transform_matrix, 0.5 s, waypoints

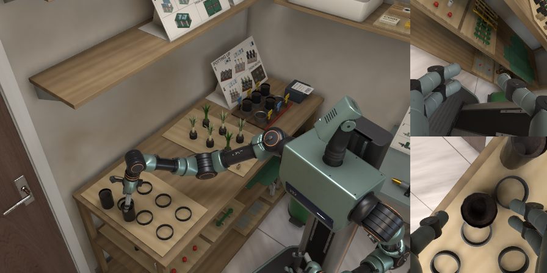R 615 -529 129, 22 -14 -97, -52 -85 0, 75, tips 0 -47 145, 12 45 147, -12 45 147. L 207 51 14, -8 -84 -53, -73 -31 60, 44, tips 0 31 145, 12 -30 147, -12 -30 147. Base. Camera 968 484 1409, -45 -59 -67, -80 60 0
right matrix: 0.822 -0.523 0.223 0.615 -0.505 -0.852 -0.135 -0.529 0.261 -0.001 -0.965 0.129; gripper: 0.075; thumb: 0.000 -0.047 0.145; index: 0.012 0.045 0.147; middle: -0.012 0.045 0.147
left matrix: 0.675 -0.734 -0.077 0.207 -0.437 -0.313 -0.843 0.051 0.595 0.603 -0.532 0.014; gripper: 0.044; thumb: 0.000 0.031 0.145; index: 0.012 -0.030 0.147; middle: -0.012 -0.030 0.147
base: 0.000 0.000 0.000

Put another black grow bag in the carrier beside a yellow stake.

right matrix: 0.824 -0.523 0.216 0.615 -0.507 -0.852 -0.130 -0.530 0.252 -0.002 -0.968 0.094; gripper: 0.060; thumb: 0.000 -0.037 0.145; index: 0.012 0.037 0.146; middle: -0.012 0.038 0.146
left matrix: 0.674 -0.734 -0.077 0.207 -0.437 -0.314 -0.843 0.051 0.595 0.602 -0.532 0.014; gripper: 0.045; thumb: 0.000 0.031 0.146; index: 0.012 -0.031 0.147; middle: -0.012 -0.031 0.147
